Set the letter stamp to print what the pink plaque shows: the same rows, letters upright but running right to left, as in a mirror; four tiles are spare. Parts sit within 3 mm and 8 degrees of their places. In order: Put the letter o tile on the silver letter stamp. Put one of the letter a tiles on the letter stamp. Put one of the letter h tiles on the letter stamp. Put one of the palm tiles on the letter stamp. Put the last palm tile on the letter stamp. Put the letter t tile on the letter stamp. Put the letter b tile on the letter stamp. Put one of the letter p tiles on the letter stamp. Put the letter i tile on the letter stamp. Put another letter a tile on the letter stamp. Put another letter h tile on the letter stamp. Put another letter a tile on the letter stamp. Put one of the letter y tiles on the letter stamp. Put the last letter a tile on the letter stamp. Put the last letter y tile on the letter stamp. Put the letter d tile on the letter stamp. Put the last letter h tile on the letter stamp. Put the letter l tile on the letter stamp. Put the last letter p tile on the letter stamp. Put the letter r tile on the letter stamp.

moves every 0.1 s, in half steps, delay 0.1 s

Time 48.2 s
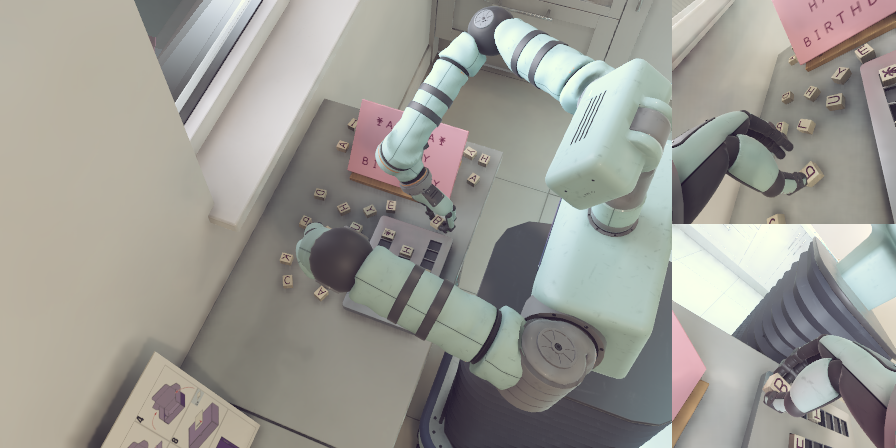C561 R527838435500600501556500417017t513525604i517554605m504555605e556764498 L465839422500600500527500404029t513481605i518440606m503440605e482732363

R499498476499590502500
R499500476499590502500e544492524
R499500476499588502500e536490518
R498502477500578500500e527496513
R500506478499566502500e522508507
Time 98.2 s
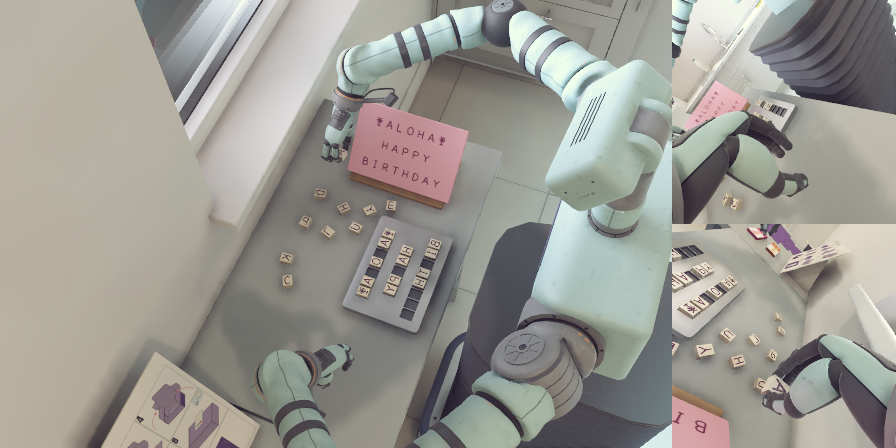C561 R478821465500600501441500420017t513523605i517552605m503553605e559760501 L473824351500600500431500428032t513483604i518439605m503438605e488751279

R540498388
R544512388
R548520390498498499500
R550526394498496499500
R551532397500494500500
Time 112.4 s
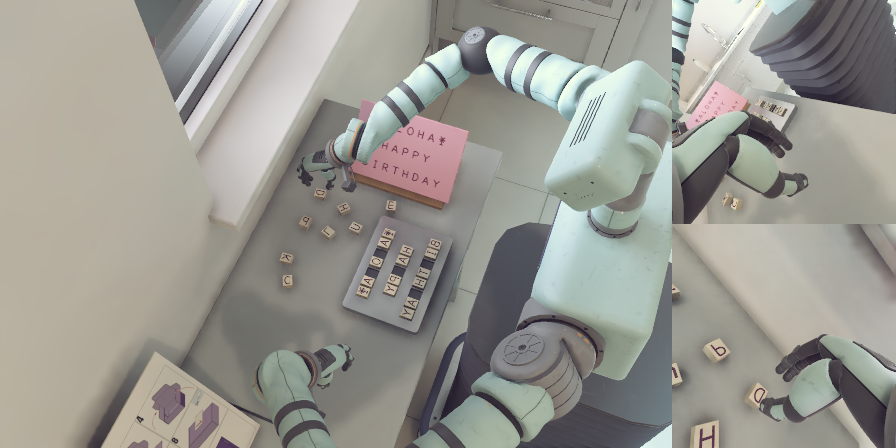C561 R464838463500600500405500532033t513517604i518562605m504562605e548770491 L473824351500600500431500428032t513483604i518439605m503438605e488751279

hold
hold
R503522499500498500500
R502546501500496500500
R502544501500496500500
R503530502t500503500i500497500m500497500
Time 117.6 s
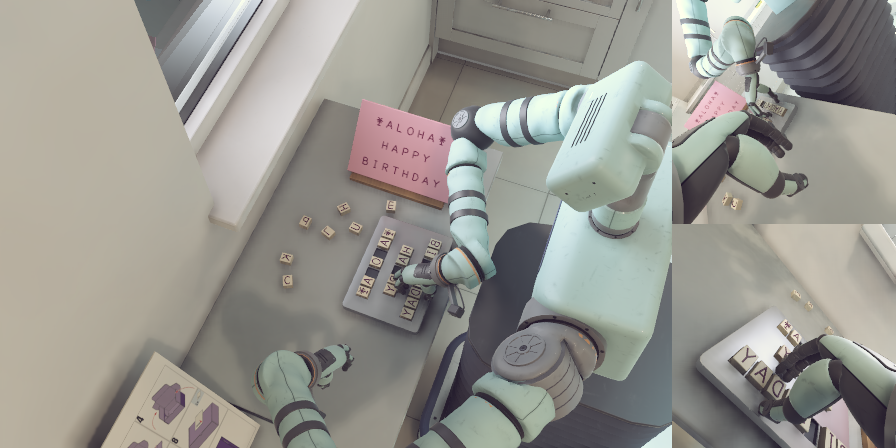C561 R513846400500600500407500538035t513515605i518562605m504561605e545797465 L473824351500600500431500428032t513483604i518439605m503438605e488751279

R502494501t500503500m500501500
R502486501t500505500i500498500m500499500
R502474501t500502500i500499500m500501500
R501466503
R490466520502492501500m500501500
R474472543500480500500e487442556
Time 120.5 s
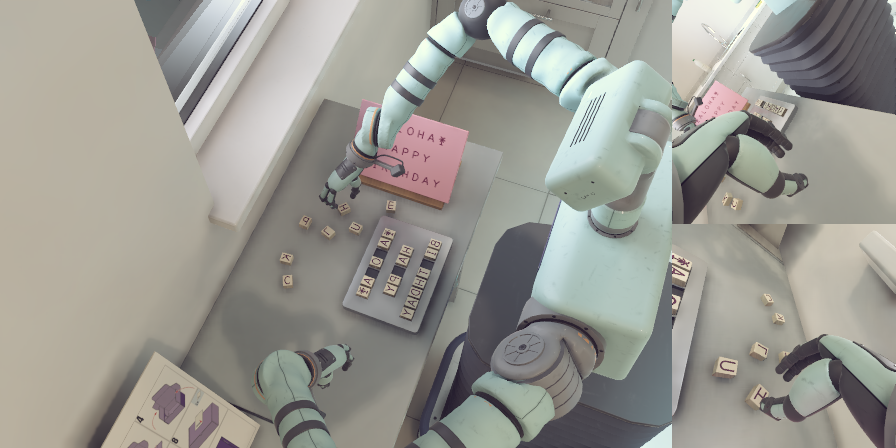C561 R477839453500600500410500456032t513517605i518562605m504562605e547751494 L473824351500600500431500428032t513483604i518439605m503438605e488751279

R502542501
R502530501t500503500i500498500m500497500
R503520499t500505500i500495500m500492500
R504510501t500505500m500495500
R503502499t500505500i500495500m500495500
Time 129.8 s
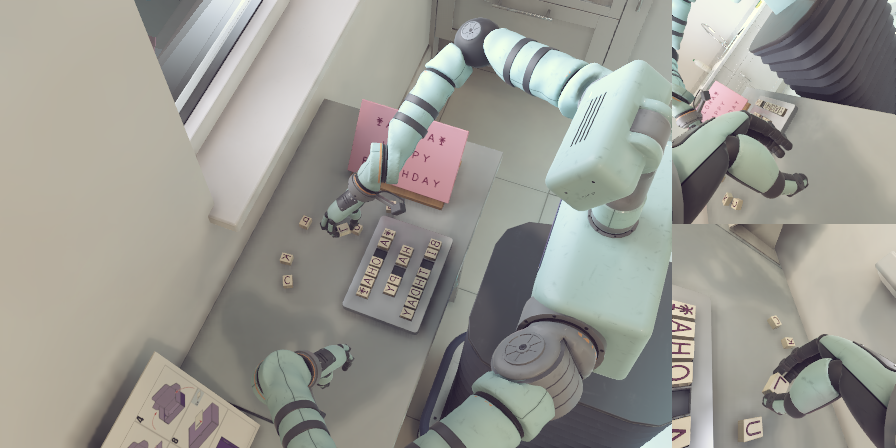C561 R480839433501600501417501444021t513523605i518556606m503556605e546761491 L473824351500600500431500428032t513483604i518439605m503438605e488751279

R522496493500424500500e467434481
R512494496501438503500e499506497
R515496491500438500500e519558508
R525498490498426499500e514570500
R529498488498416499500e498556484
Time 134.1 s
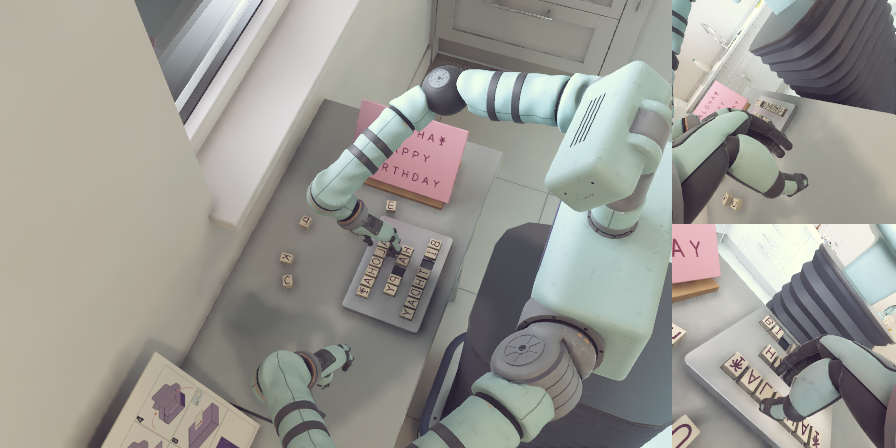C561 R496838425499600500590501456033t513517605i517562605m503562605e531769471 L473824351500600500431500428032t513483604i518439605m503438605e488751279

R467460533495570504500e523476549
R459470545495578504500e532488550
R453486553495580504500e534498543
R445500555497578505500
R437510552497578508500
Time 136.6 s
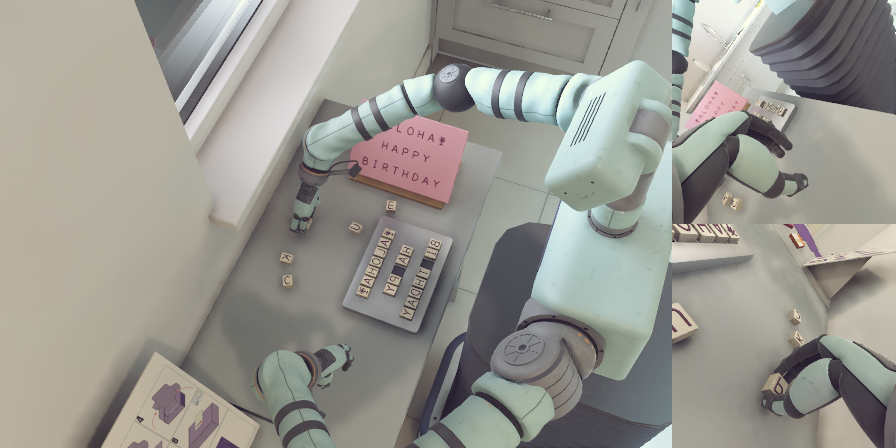C561 R456849446489599505455500411022t513522605i517556605m503556606e536776474 L473824351500600500431500428032t513483604i518439605m503438605e488751279

Rt500505498i500499499m500499499
R504492501
R504484501t500507498i500496499m500497499
R503474499t500505499
R506464499500498500500
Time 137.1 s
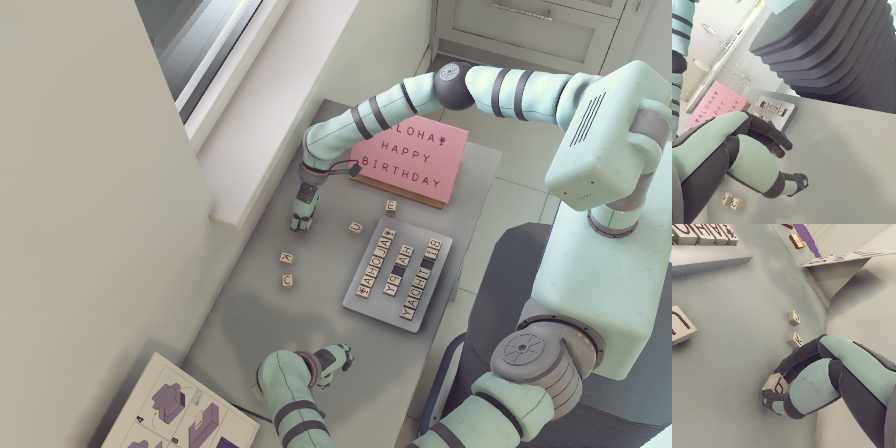C561 R457848446489599506455500411021t513523604i518556605m503556606e536774476 L473824351500600500431500428032t513483604i518439605m503438605e488751279

R518454490500484500500e502468518
R536450481500468500500
R558466466500448500500
R577488455500430500500
R583496449498424499500
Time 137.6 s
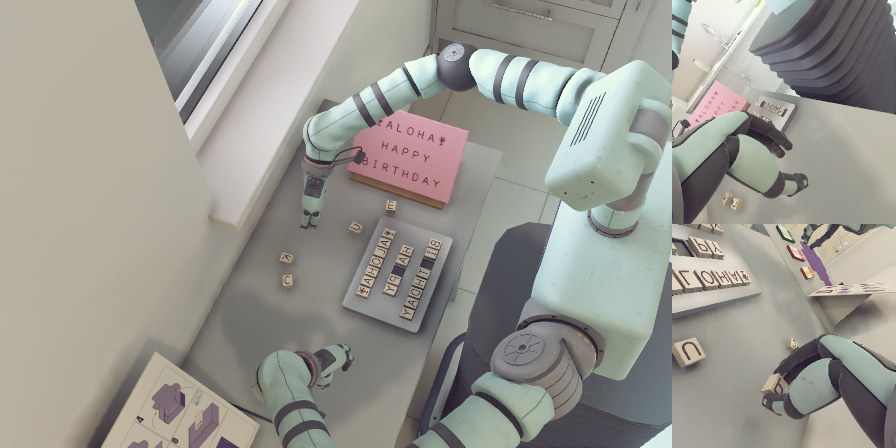C561 R468838438487599502491501400021t513522604i518555605m503555605e538769481 L473824351500600500431500428032t513483604i518439605m503438605e488751279

R584498448498422499500e495504492
R584498448499420497500
R584498448499420497500
R584498448498422499500
R583498449500424500500
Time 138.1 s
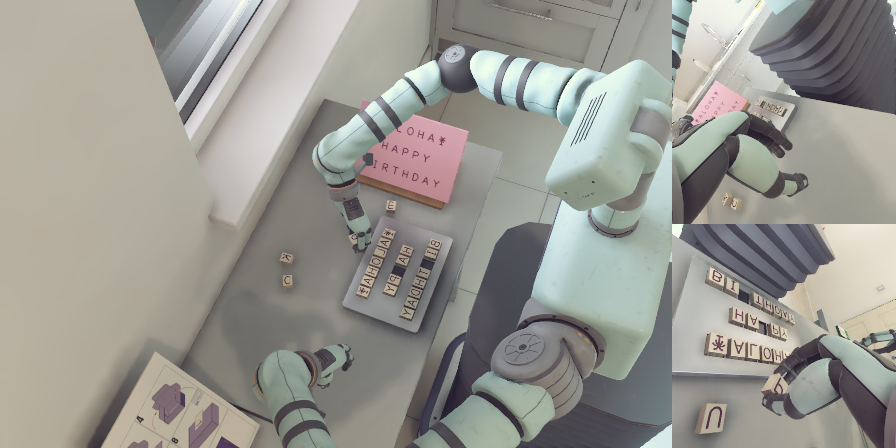C561 R488838425489599494555500416021t513522604i518555605m503555605e537770479 L473824351500600500431500428032t513483604i518439605m503438605e488751279

R573502454501430498500e480500472
R560506463499442497500e479502470
R546508473499458497500e485506476
R531508482500472500500
R517504492500486500500
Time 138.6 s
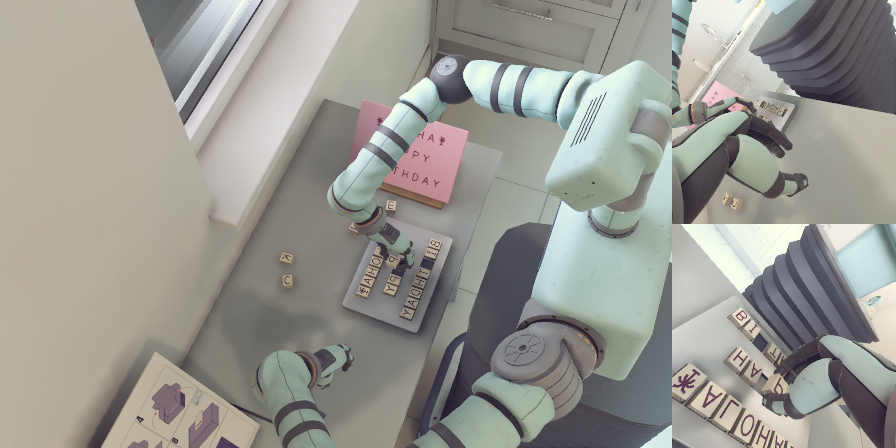C561 R505840415495599489590500456021t513522604i518555605m503555605e533771474 L473824351500600500431500428032t513483604i518439605m503438605e488751279

R508500498
hold
hold
R502510501500496500500
R502522501500492500500
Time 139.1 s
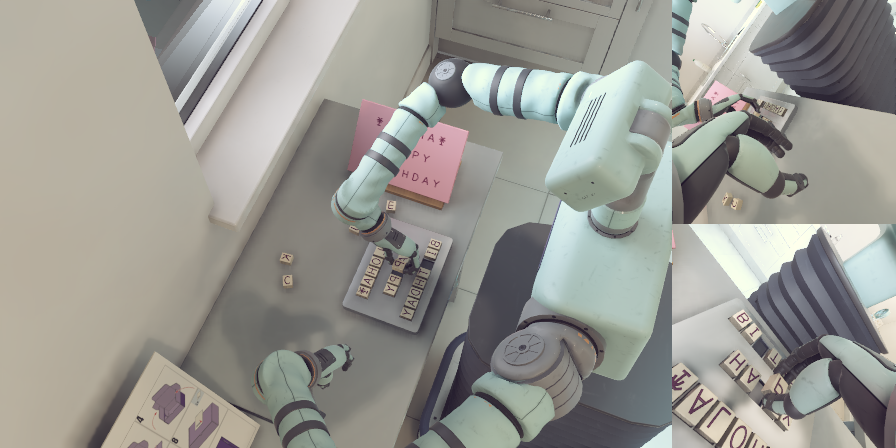C561 R506842414495599489592500461021t513522604i518555605m503555605e533772473 L473824351500600500431500428032t513483604i518439605m503438605e488751279

R502522501
R503516499
R504506501
R503500502t500504500i500498500
Rt500501500i500499500m500499500
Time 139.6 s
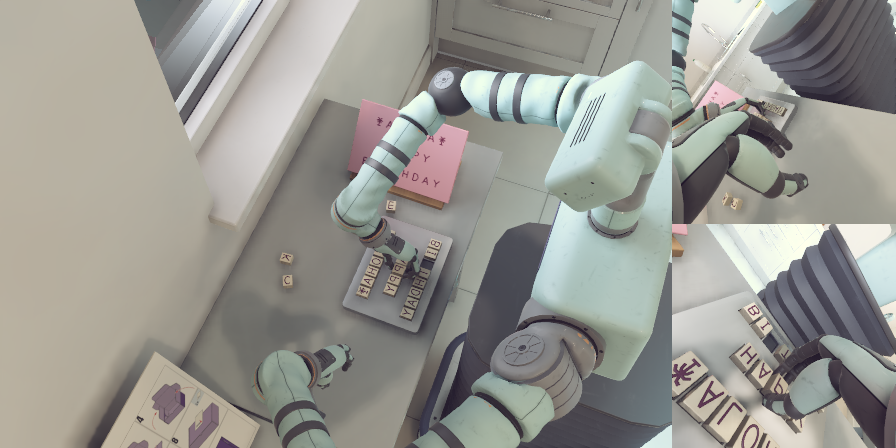C561 R506846414496599489593500463021t513522605i518555605m503555605e533775471 L473824351500600500431500428032t513483604i518439605m503438605e488751279

R502500501t500499500i500501500m500501500
Ri500502500m500502500
Rt500499500i500503500m500502500
Rt500498500i500503500m500503500
Rt500496500i500505500m500504500
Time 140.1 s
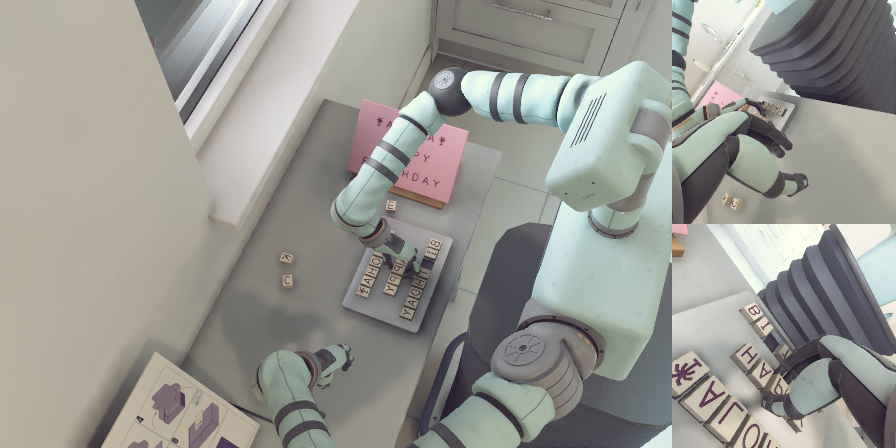C561 R506846414496599489593500463024t513521605i518557605m503558606e533775471 L473824351500600500431500428032t513483604i518439605m503438605e488751279

Rt500495500i500506501
Rt500495500
Rt501496500i500505501
Rt501500500i500505500
Rt500501500
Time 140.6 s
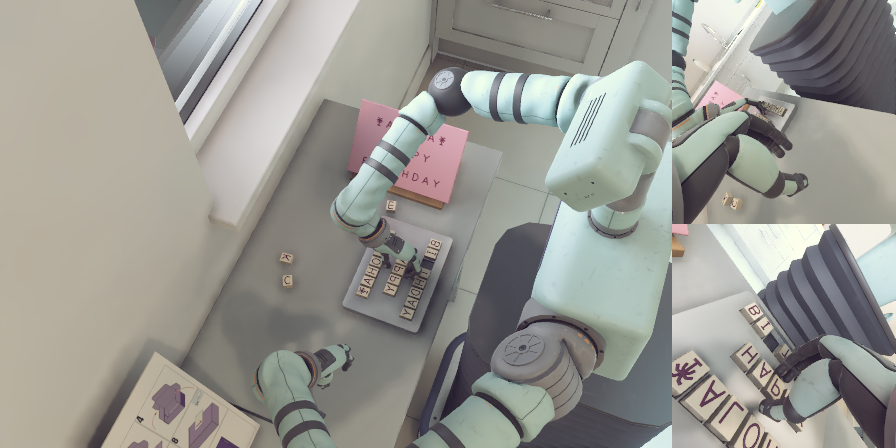C561 R506846414496599489593500463033t513515605i517560605m503561606e533775471 L473824351500600500431500428032t513483604i518439605m503438605e488751279

R504498501t500502500
R504492501
R502486501
R502474501i500498500m500501500
R503464502500502500500
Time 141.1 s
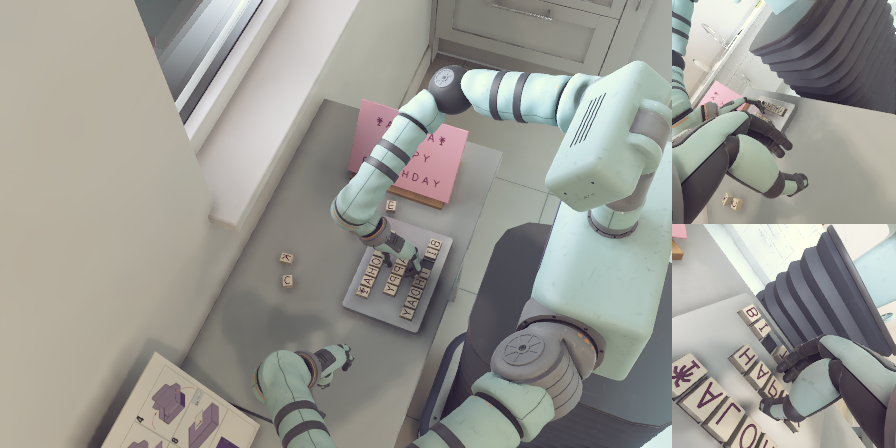C561 R506843414496599489593500463033t513517605i517564605m503561606e533773472 L473824351500600500431500428032t513483604i518439605m503438605e488751279

R508458510501516498500
R511454524504536498500
R518436543505560496500
R524418561506580494500e566434593
R528414573505588492500
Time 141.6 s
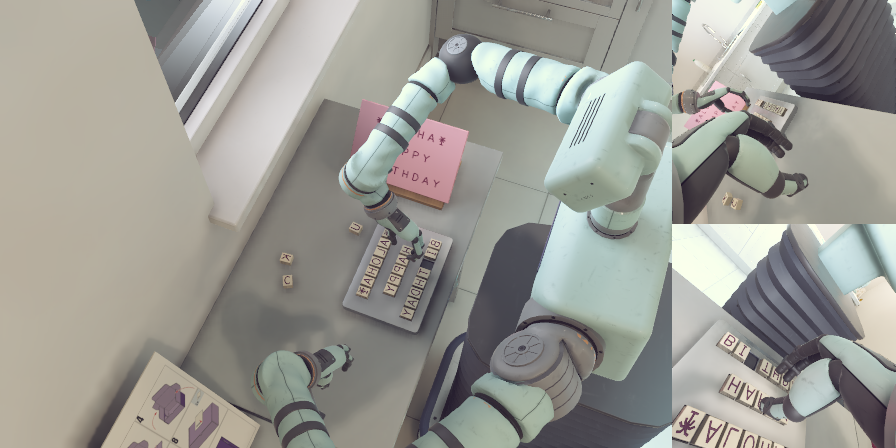C561 R509828423494600496568501427032t513517605i517562605m503562606e543762489 L473824351500600500431500428032t513483604i518439605m503438605e488751279

R531418580505590489500t499500500
R534428584503588488500
R534434591502588487500
R537442598500590486500
R539450602497590486500e632440529
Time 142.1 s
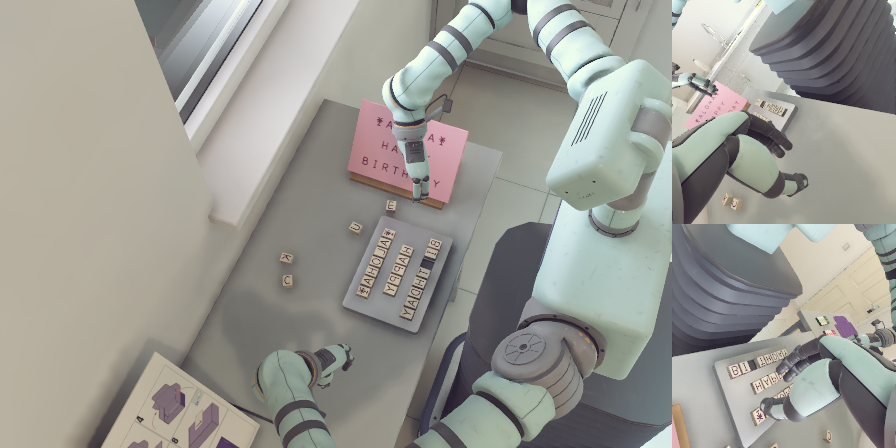C561 R519807450505600499480500402032t513517605i517562605m503562606e575743508 L473824351500600500431500428032t513483604i518439605m503438605e488751279

R539460604494588487500e627446511
R541470606494588487500e621456498
R541484606492586487500e613464488
R541498606490586489500
R542514601488588492500
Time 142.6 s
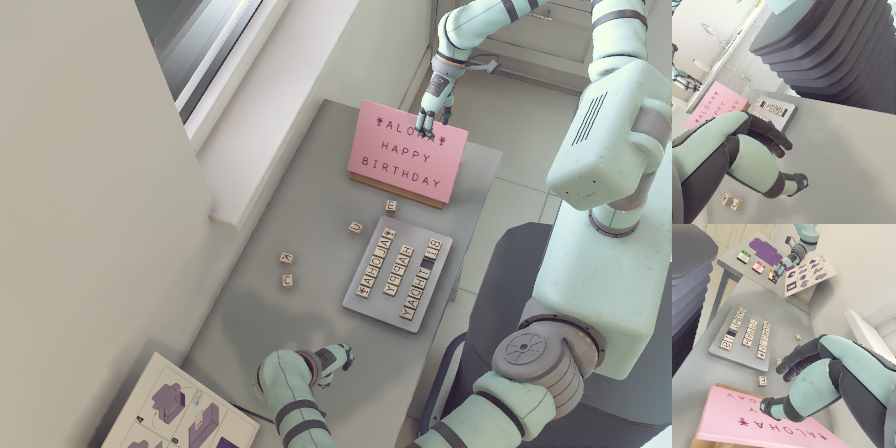C561 R529803477510598485418500443032t513517605i517562605m503562606e609731507 L473824351500600500431500428032t513483604i518439605m503438605e488751279

R543530595487588494500
R541554584486586496500
R536568569485580497500
R525556542490556501500
R513538516494530501500
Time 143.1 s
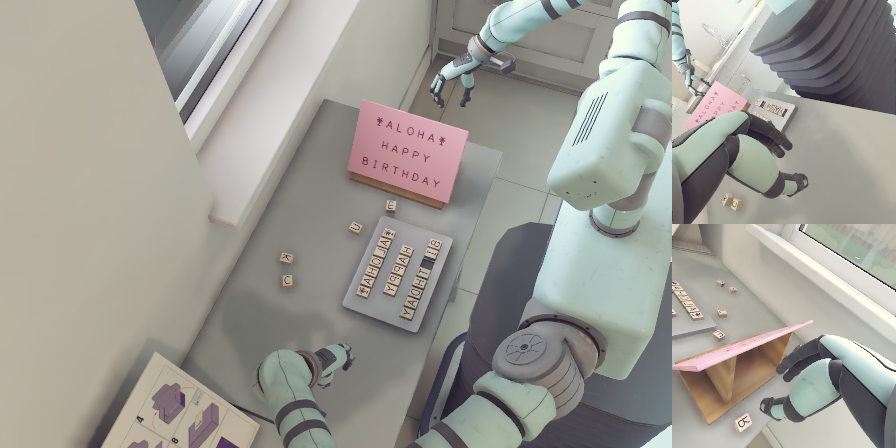C561 R538816497495595469401500515032t512517605i517562605m503562606e620729503 L473824352500600500431500428032t513483604i518439605m503438605e488751279

R508532505497520501500
R507530507497518501500
R508528505497518501500
R507528504496520502500
R508534503496522502500e468500508
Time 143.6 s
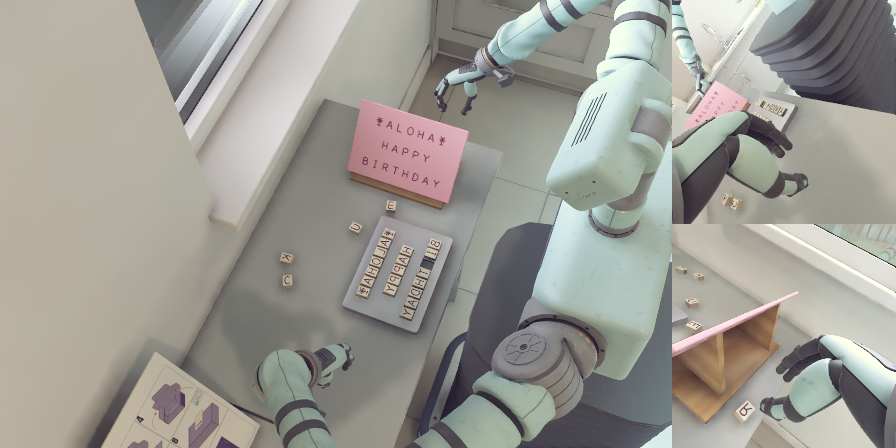C561 R540825498488593466406500533032t512517605i517562605m503562606e618732505 L473824352500600500431500428032t513483604i518439605m503438605e488751279

R509550501496526502500
R512562500497530501500
R511554498496524499500
R508534495497516501500
R505514496
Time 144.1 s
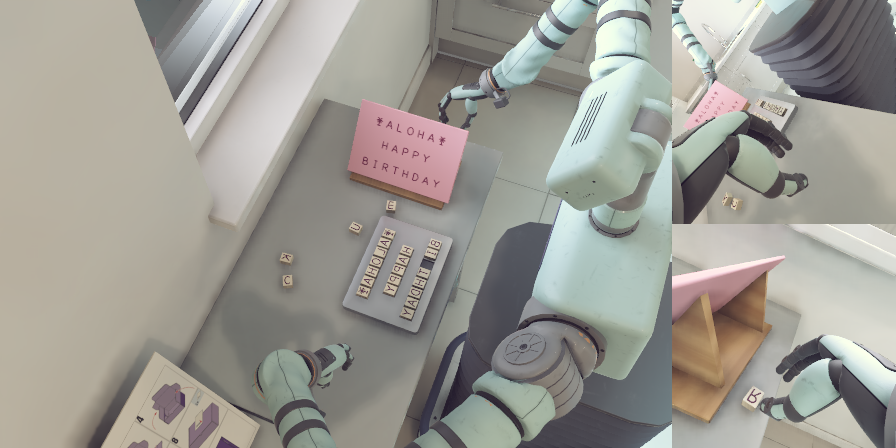C561 R541838498479592466415500553032t512517605i517562605m503562606e608736508 L473824352500600500431500428032t513483604i518439605m503438605e488751279

hold
hold
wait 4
R501496498
hold
hold
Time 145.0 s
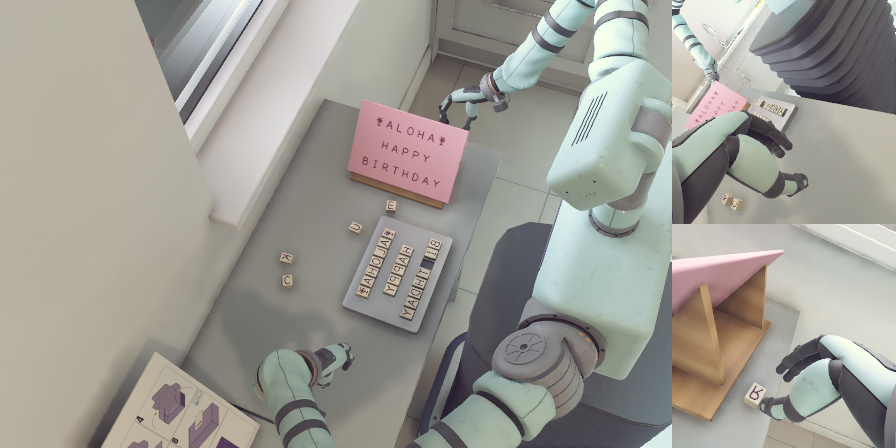C561 R541839498479592466415500553032t512517605i517562605m503562606e607737508 L473824352500600500431500428032t513483604i518439605m503438605e488751279

R489506483e488514504
R481516471e478524507
R485524479
R495528492
R501528498
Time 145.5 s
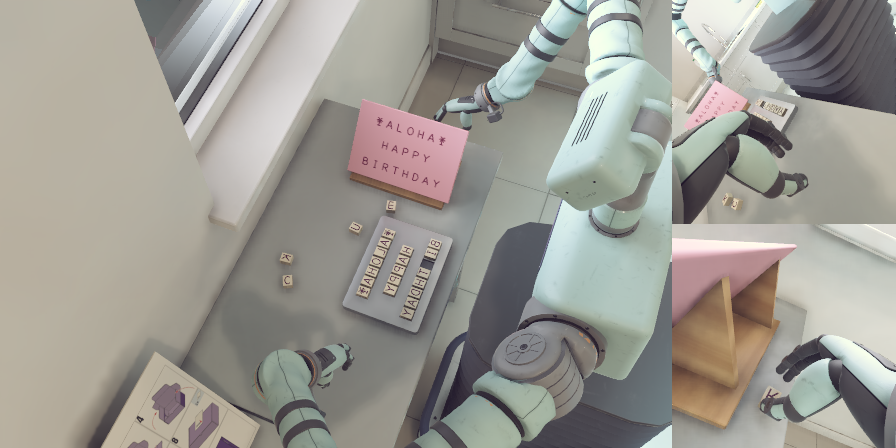C561 R538844494479592466415500553032t512517605i517562605m503562606e603742510 L473824352500600500431500428032t513483604i518439605m503438605e488751279

R503524499
R503514499e479508503
Re470494502
Re468488501
R501498498t500504500i500497500m500495499e471492500
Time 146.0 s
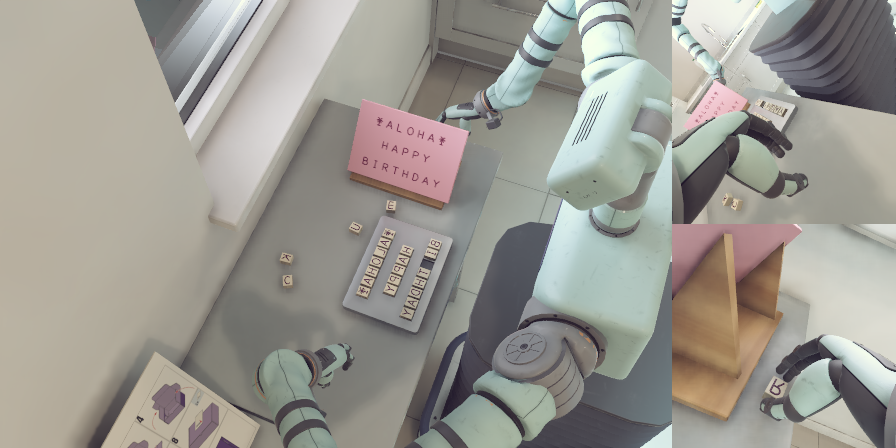C561 R538848494479592466415500553032t512517605i517562605m503562606e597743510 L473824352500600500431499428032t513483604i518439605m503438605e488751279

R501502498t500505500i500491500m500494499e474500500
R501504498t500505500i500491500e481504500
R501502498t500505500i500496500m500495500e490500501
Rt500499500i500501500m500496500
Rt500502499i500498499m500501500
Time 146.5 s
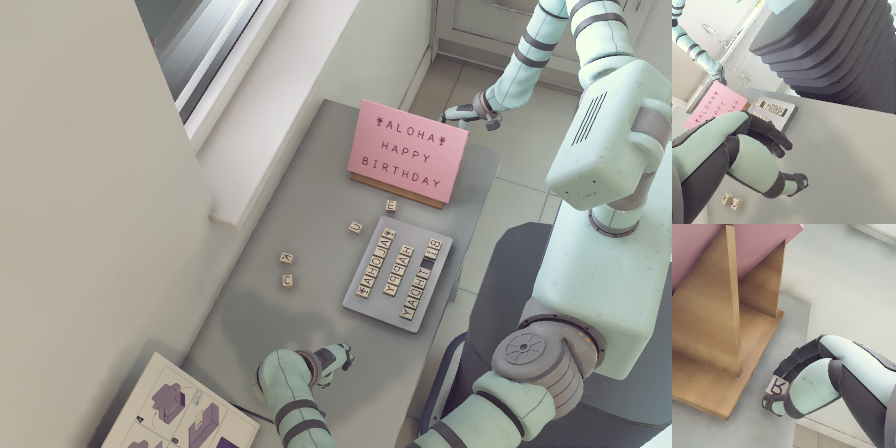C561 R538849494479592466415500553022t513521605i517556605m503555605e593743510 L473824351500600500431500428032t513483604i518439605m503438605e488751279

R503496499t500505499i500496499m500501500
R501492498
R501484498m500499500
R501472498
R502462501500498500500
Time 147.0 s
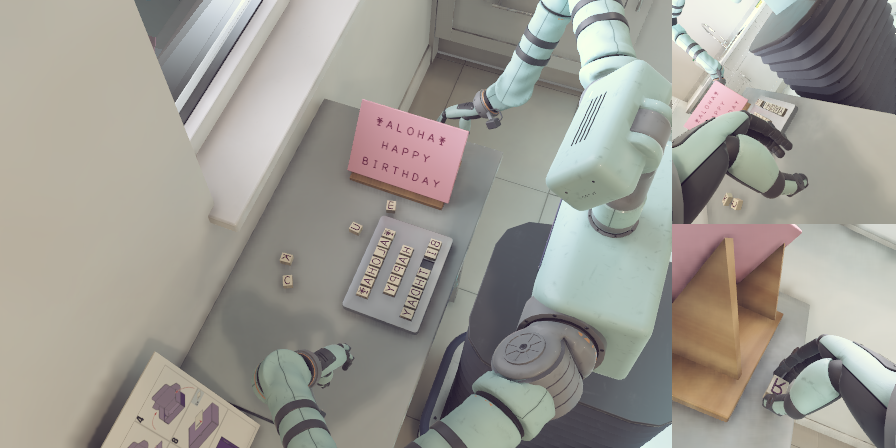C561 R538846494479592466415500553021t512522605i518555605m503556605e595740510 L473824352500600500431500428032t513483604i518439605m503438605e488751279

R503454507500490500500t501504499
R502452508500484500500
R502458508500484500500
R501464506499484502500
R499466504499484502500
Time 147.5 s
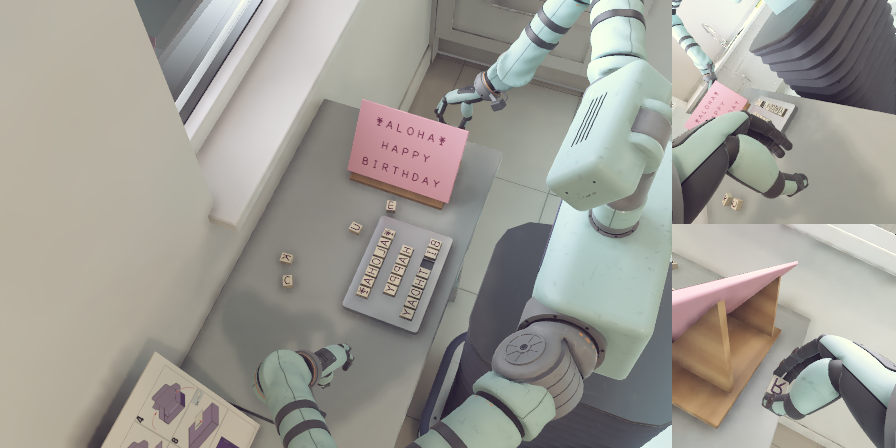C561 R538834496483592463409500540021t513522604i518555605m503556605e606734508 L473824352500600500431500428032t513483604i518439605m503438605e488751279

R501466503499484502500
R499466504500486500500
R501468506500486500500
R499466502499484502500e493474496
R501464496500480500500e502480494
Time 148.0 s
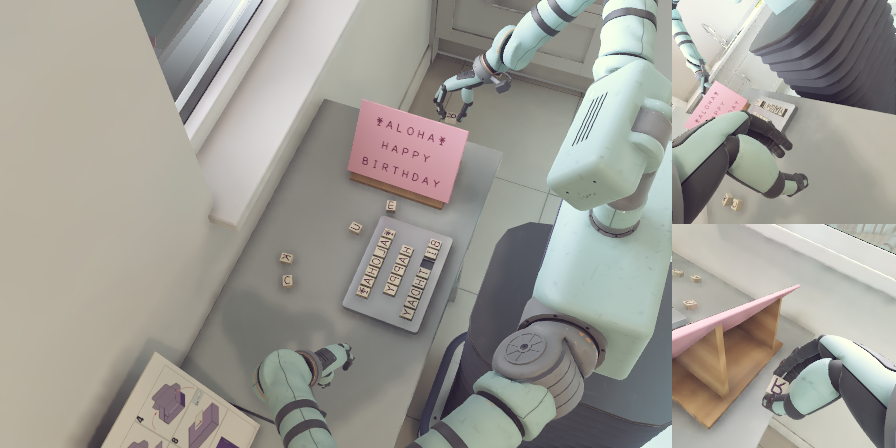C561 R538826497488592462404499529021t513522604i518555605m503556605e611730506 L473824352500600500431500428032t513483604i518439605m503438605e488751279

R502466494500480500500e509488494
R501468496498480499500e512496496
R502468497499478497500e509496497
R502466497501478498500
R500462493500476500500
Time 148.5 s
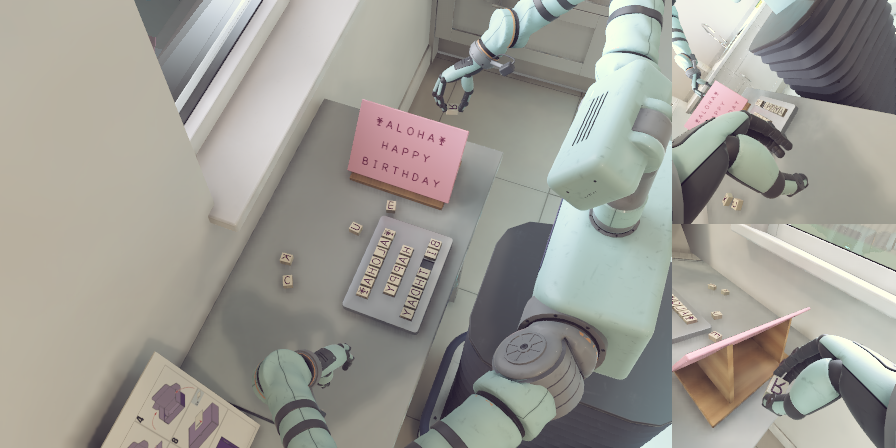C561 R538818497496592460400499509021t513522604i518555605m503556605e615728504 L473824352500600500431500428032t513483604i518439605m503438605e488751279

R495446475500452500500
R488430452500426500500e475494505
R483438431501412498500e449498512
R479456415501408498500e423500516
R475478400498408499500
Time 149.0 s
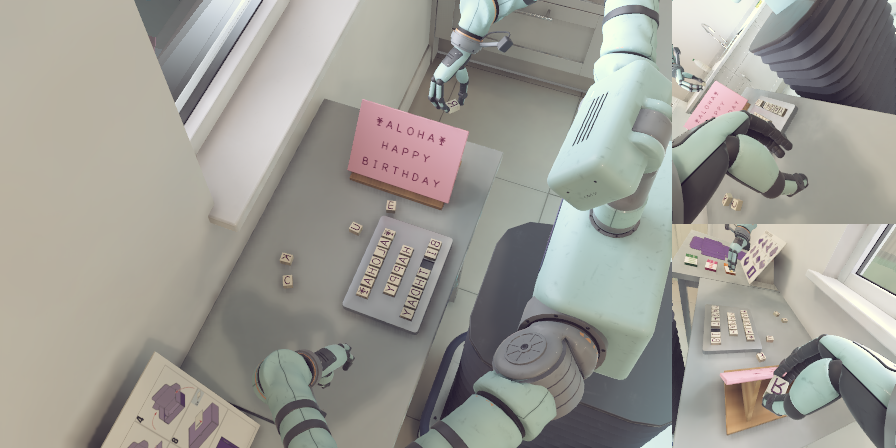C561 R535804483522592468416501445021t513522604i518555605m503556605e605726506 L473824352500600500431499428032t513483604i518439605m503438605e488751279

R475498388497408501500
R477516385497408501500
R477528382498408499500
R477540385500410500500
R479550386499412502500e335530435 Le499504502
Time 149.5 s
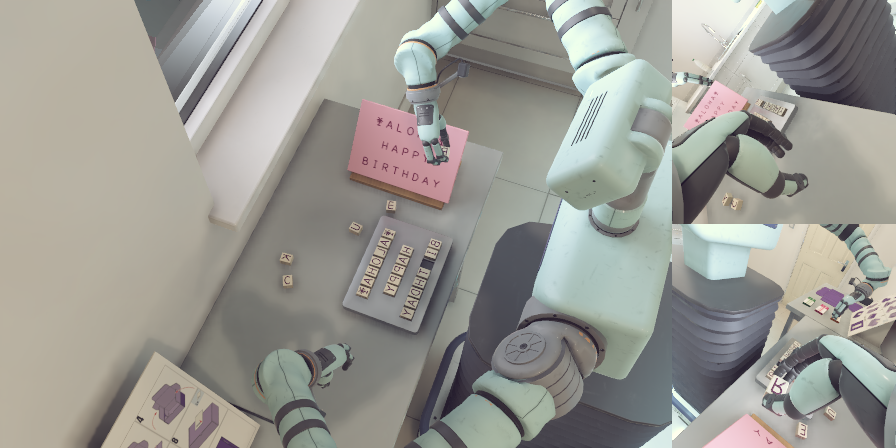C561 R528810453540592497490501401021t513522604i518555605m503556605e565729502 L473824352500600499431499428032t513483604i518439605m503438605e488751279

R481558390499414502500
R482564395499414502500
R484572404500412500500
R487576410500414500500
R491570425499422502500
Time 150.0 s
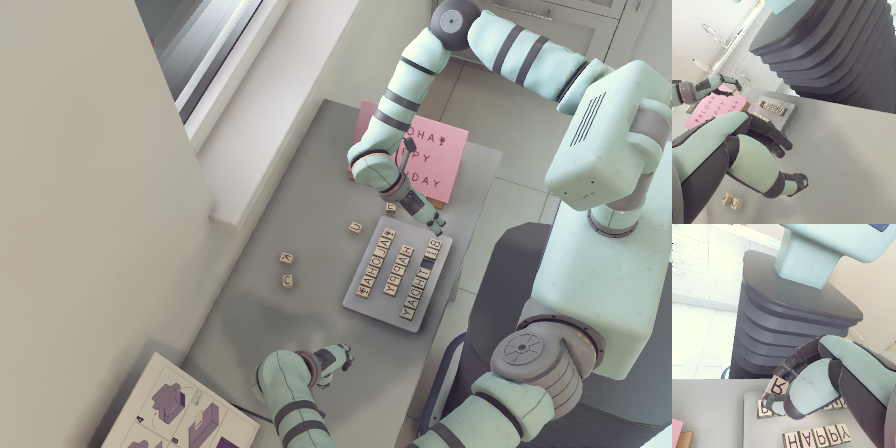C561 R522831424529591529573499431021t513522604i518555605m503556605e528743471 L473824351500600500431500428032t513483604i518439605m503438605e488751279

R495560442499434502500
R497546460499450502500
R500530478499468504500
R501514491499484504500
R501502498499494502500
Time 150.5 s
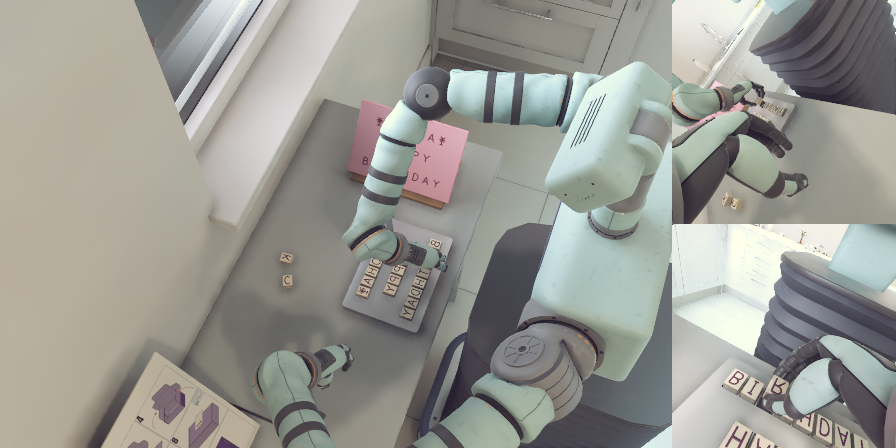C561 R520841416516592537592500460021t513522604i518555605m503556605e520752451 L473824351500600500431500428032t513483604i518439605m503438605e488751279

hold
hold
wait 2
R505498503
hold
hold
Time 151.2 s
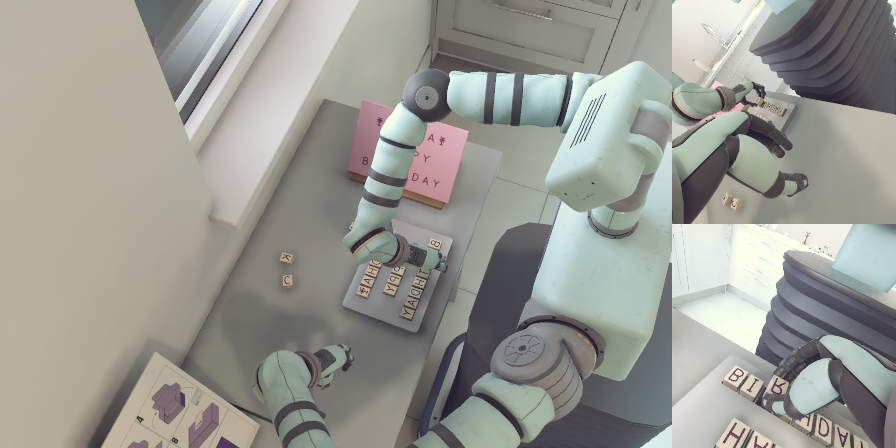C561 R521841417516592537592500460021t513522604i518555605m503556605e520752451 L473824351500600500431500428032t513483604i518439605m503438605e488751279

hold
R503508502500504500500
R503518502498506499500
R503518502
R503512502
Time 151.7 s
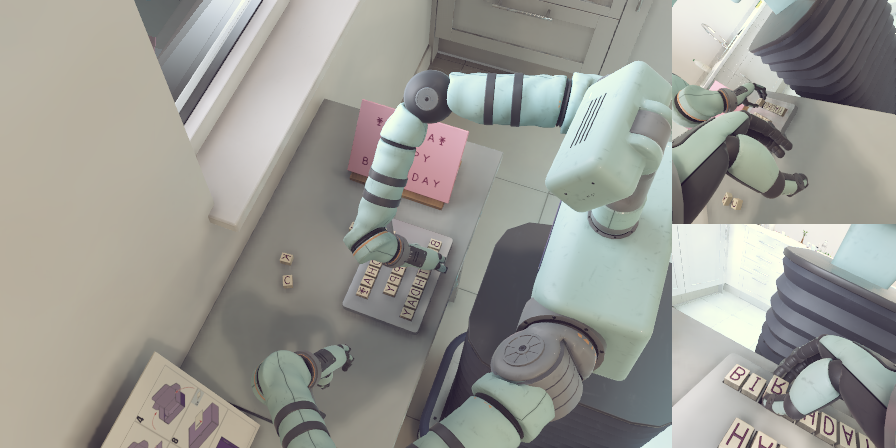C561 R521844417517592536591499458021t513522604i518555605m503556605e520755451 L473824351500600500431500428032t513483604i518439605m503438605e488751279

R503506502
R503502499t500503500i500498500
Rt500501500i500499500
Rt500499500i500501500m500501500
Rt500499500m500502500
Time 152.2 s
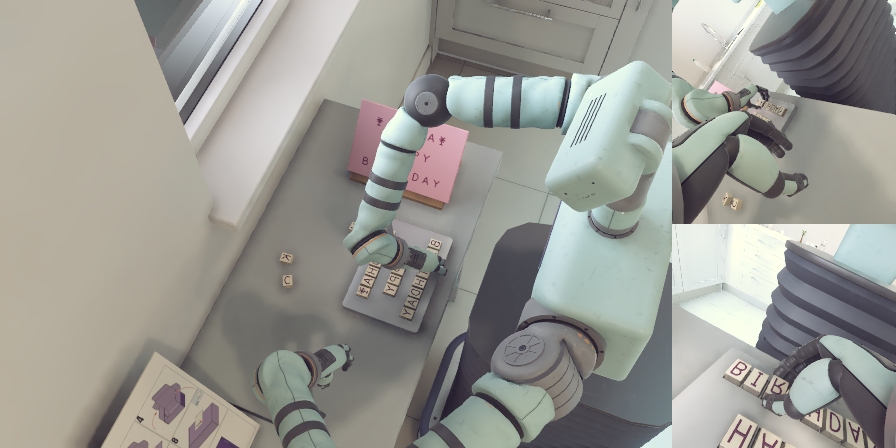C561 R521845417517592535591499458022t513521605i518555605m503556605e520756451 L473824351500600500431500428032t513483604i518439605m503438605e488751279

Rt500498500i500502500m500503501
Rt500498500i500503500m500504501
R503498502t500497500i500504500m500506501
Rm500506500
Rm500506500
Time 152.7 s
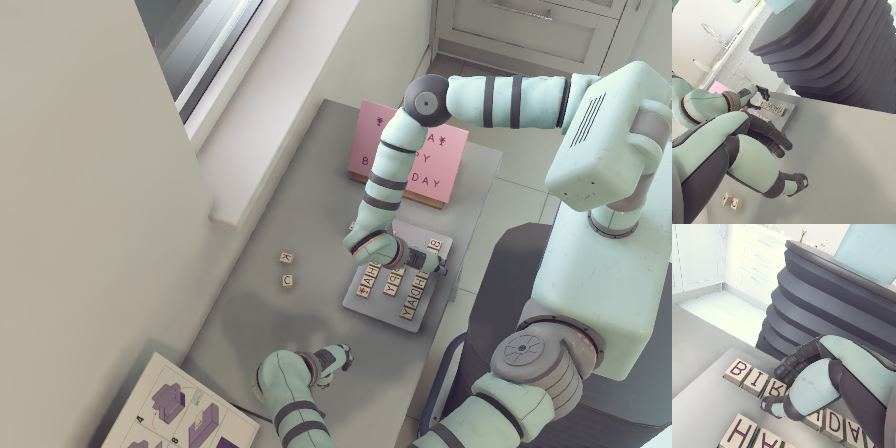C561 R521845417517592535591499458029t512518605i518559605m503559605e520756451 L473824351500600500431500428032t513483604i518439605m503438605e488751279

Rm499504500
hold
hold
hold
R502492501m500501501
R502486501
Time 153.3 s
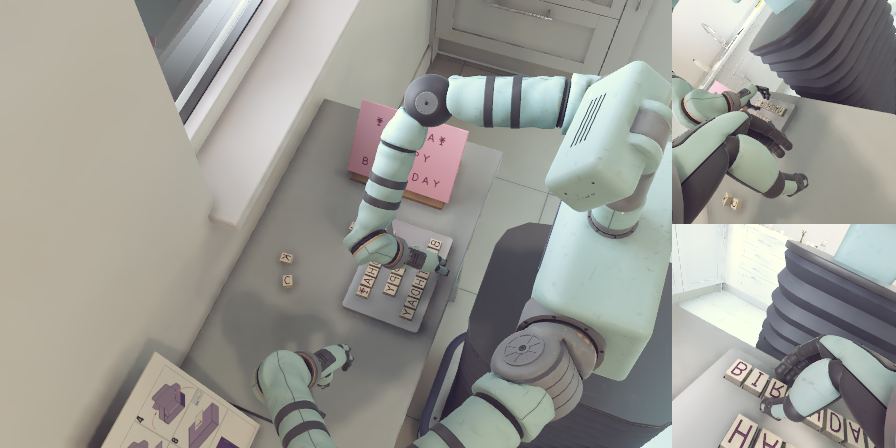C561 R521845417517592535591499458032t512517605i518560605m502564605e520755451 L473824351500600500431500428032t513483604i518439605m503438605e488751279

R503474499i500501500m501499500
R505466503499500502500m501498500
R507466519498500503500
R510468535492500505500
R515458562484498506500
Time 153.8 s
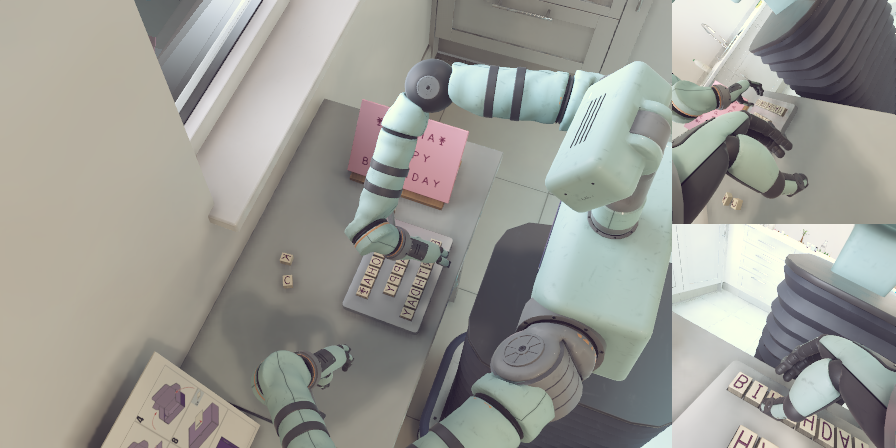C561 R522837421515593533591500458032t512517605i518561605m503562606e522748458 L473824351500600500431500428032t513483604i518439605m503438605e488751279

R521444585477498509500
R527444598473498511500
R526452603472498513500
R523464596475500512500
R522478584478498507500
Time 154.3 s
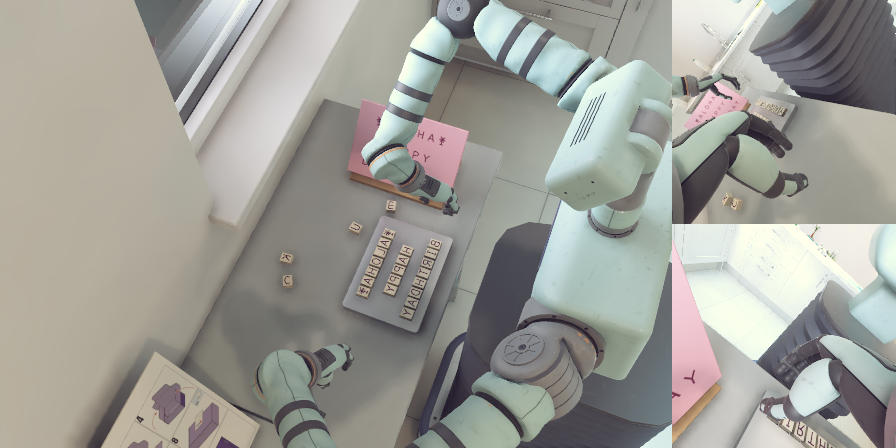C561 R527825445503600509591501459032t512517605i518561605m503562606e541733487 L473824351500600500431500428032t513483604i518439605m503438605e488751279

R516488563484498506500
R512494541490500505500
R506498520
R503498507
hold
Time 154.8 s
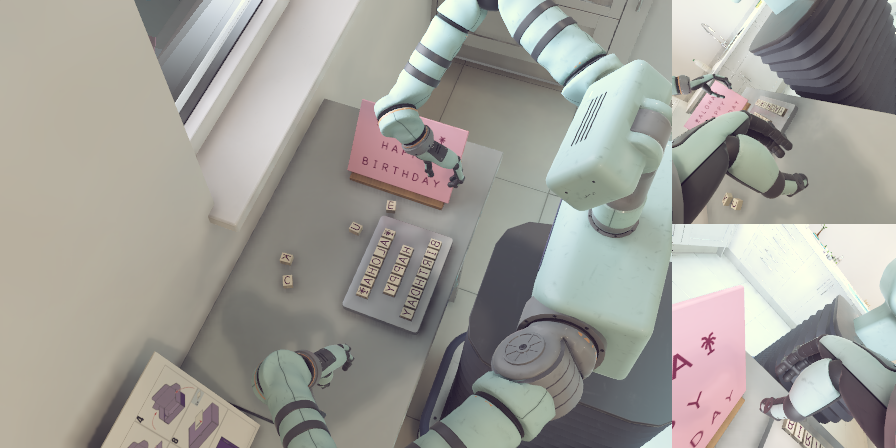C561 R529824455500600500592500460032t512517605i518561605m503562606e550732494 L473824351500600500431500428032t513483604i518439605m503438605e488751279

hold
hold
hold
hold
hold
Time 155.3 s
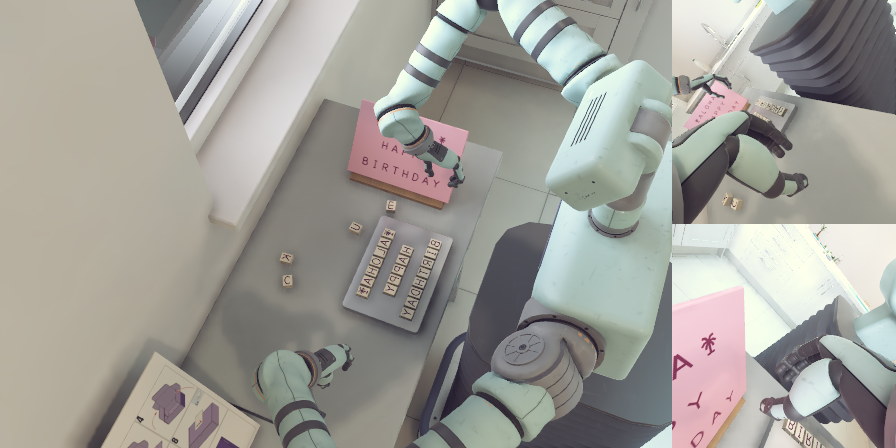C561 R529824455500600500592500460032t512517605i518561605m503562606e550732494 L473824351500600500431500428032t513483604i518439605m503438605e488751279

hold
hold
hold
hold
hold
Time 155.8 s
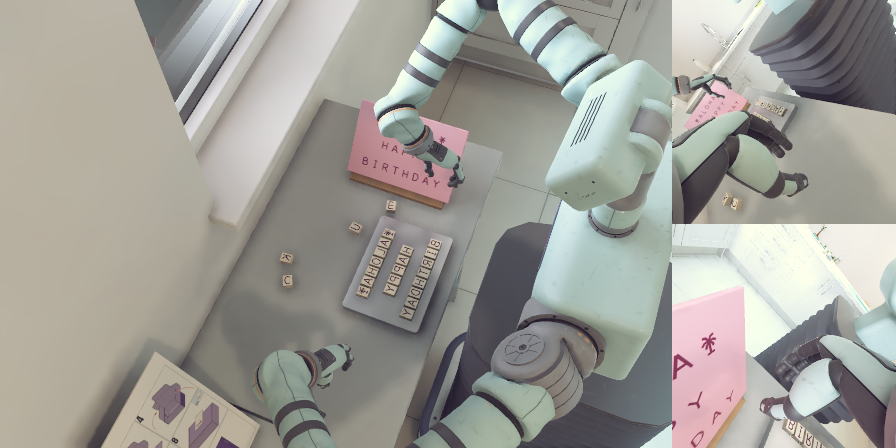C561 R529824455500600500592500460032t512517605i518561605m503562606e550732494 L473824351500600500431500428032t513483604i518439605m503438605e488751279

done
